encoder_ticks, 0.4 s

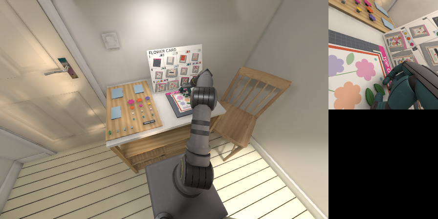R joints 24 45 -14 67 50 67 -95, 554 -201 19, -2 -2 -100, 76 65 -3, 11, tips 14 22 91, 14 56 92, 6 36 62. Torso joints 431. Base. Head -18 50. Camera 13 134 579, 61 -20 -77, -31 -95 0
2324,2564,1883,2816,2612,2805,970,11,14,22,91,14,56,92,6,36,62,431,0,0,2048,1844,2617

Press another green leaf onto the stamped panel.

2317,2566,1868,2818,2582,2806,979,12,14,22,91,14,57,92,6,36,62,431,0,0,2048,1845,2617
